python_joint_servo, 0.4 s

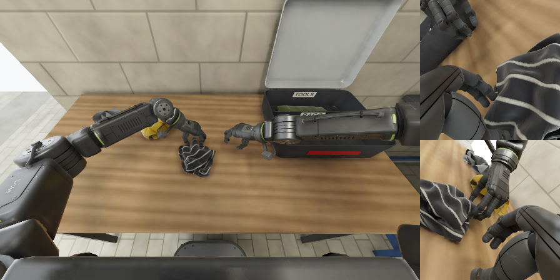R joints 103 50 -130 117 52 -10 35, 474 -87 83, 13 22 -97, 48 84 26, 34, tips 13 16 105, 20 63 105, 5 63 105, -8 34 56, -18 33 50. L joints 63 36 -74 88 94 -61 -45, 513 65 39, 0 0 -100, -3 100 0, 39, tips 12 -13 104, 20 -65 106, 5 -65 105, -8 -34 55, -18 -33 50. Torso joints 707. Base. Head 0 52. Camera 129 0 550, 61 0 -79, 0 -100 0
right.servo_j([1.801, 0.873, -2.261, 2.049, 0.908, -0.166, 0.609])
right.gripper.move(0.034)
right.move_thumb(0.013, 0.016, 0.105)
right.move_index(0.020, 0.063, 0.105)
right.move_middle(0.005, 0.063, 0.105)
right.move_ring(-0.008, 0.034, 0.056)
right.move_little(-0.018, 0.033, 0.050)
left.servo_j([1.101, 0.624, -1.291, 1.540, 1.637, -1.061, -0.792])
left.gripper.move(0.039)
left.move_thumb(0.012, -0.013, 0.104)
left.move_index(0.020, -0.065, 0.106)
left.move_middle(0.005, -0.065, 0.105)
left.move_ring(-0.008, -0.034, 0.055)
left.move_little(-0.018, -0.033, 0.050)
torso.move(0.707)
base.move(0.000, 0.000, 0.000)
head.move(0.000, 0.907)

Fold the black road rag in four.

right.move_thumb(0.013, 0.015, 0.105)
right.move_middle(0.005, 0.063, 0.106)
right.move_little(-0.018, 0.033, 0.049)
left.servo_j([1.099, 0.622, -1.292, 1.538, 1.635, -1.059, -0.793])
left.gripper.move(0.033)
left.move_thumb(0.012, -0.019, 0.103)
left.move_index(0.019, -0.062, 0.105)
left.move_middle(0.005, -0.062, 0.104)
left.move_little(-0.018, -0.033, 0.049)
